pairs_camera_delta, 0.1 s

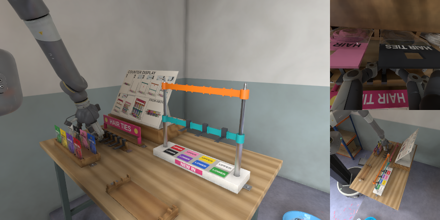R -332 131 904, 16 86 49, -74 -22 63, 15, tips 0 -20 176, 30 125 157, 0 19 178, -30 116 165. Base. Camera 375, -1 -97 -25

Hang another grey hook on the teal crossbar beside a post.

position x=+0 y=+0 z=+0 grip=-6 thumb thumb_x=+0 thumb_y=+5 thumb_z=+0 index index_x=+0 index_y=+0 index_z=+0 middle middle_x=+0 middle_y=-5 middle_z=+0 ring ring_x=+0 ring_y=+9 ring_z=-8 | base forward=+0 left=+0 turn_left=+0.0
